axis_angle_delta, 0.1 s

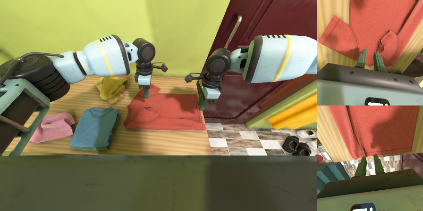R 457 -199 71, -18 0 -98, 98 -3 -18, 22. L 529 60 70, -18 2 -98, -98 3 18, 22. Base. Head 0 56. Camera 179 0 484, 56 0 -83, 0 -100 0

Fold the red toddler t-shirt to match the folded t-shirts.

right position: 1.0 0.0 0.0; rotation: -0.56 -0.83 0.00 0.9; gripper: 4.0
left position: 1.1 0.0 0.0; rotation: 0.00 -1.00 0.00 0.8; gripper: 4.0
base: 0.0 0.0 0.0
